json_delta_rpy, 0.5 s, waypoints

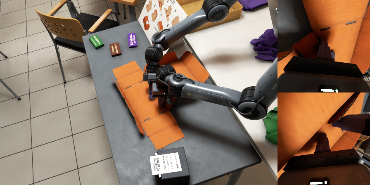R 534 78 17, 3 62 -78, -22 77 60, 0. L 484 115 30, 16 -2 -99, 96 21 15, 0. Base. Camera 353 832 1052, 19 -59 -79, -98 -16 -11

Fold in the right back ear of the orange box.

{"right": {"position": {"x": -2.1, "y": -0.9, "z": -7.0}, "rotation": {"roll": -0.5, "pitch": -0.2, "yaw": -0.2}, "grip": 0.05}, "left": {"position": {"x": -17.0, "y": 58.5, "z": 20.5}, "rotation": {"roll": -0.8, "pitch": -1.1, "yaw": 1.6}}, "base": {"forward": 0.1, "left": -0.1, "turn_left": 0.0}}
